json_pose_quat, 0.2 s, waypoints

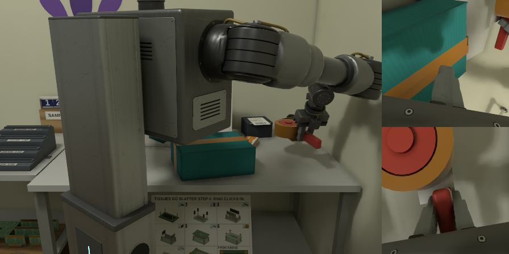R 671 -145 98, 26 32 -91, 76 -65 -1, 22. L 436 105 153, 30 -65 -70, 30 -63 71, 0. Base. Camera -523 -612 517, 72 62 -30, 65 -76 -1
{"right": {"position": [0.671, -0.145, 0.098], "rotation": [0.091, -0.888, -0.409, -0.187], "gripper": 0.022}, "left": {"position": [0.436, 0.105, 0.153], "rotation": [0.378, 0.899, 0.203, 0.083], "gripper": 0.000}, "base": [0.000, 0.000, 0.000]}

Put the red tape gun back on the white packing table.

{"right": {"position": [0.713, -0.149, 0.068], "rotation": [0.091, -0.888, -0.408, -0.194], "gripper": 0.000}, "left": {"position": [0.436, 0.107, 0.153], "rotation": [0.379, 0.899, 0.203, 0.083]}}
